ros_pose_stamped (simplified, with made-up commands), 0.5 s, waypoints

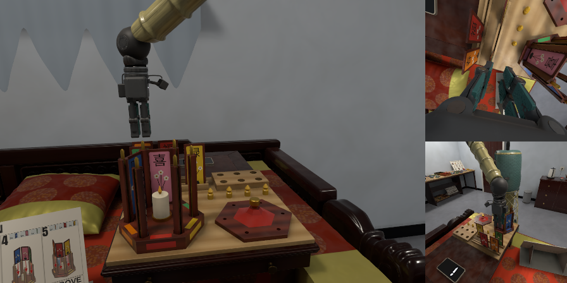R 908 -42 441, -1 0 -100, -91 41 1, 24. Base. Camera 166 191 599, 82 -52 -25, -54 -84 -1
pose: {position: {x: 0.9080, y: -0.0415, z: 0.4410}, orientation: {x: 0.544, y: -0.839, z: -0.004, w: 0.004}}
gripper: {position: 0.0240}
base: {forward: 0.0000, left: 0.0000, turn_left: 0.000}

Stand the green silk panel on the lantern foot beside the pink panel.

pose: {position: {x: 0.9248, y: -0.0409, z: 0.4162}, orientation: {x: 0.545, y: -0.839, z: 0.000, w: -0.001}}
base: {forward: 0.0001, left: 0.0000, turn_left: 0.000}
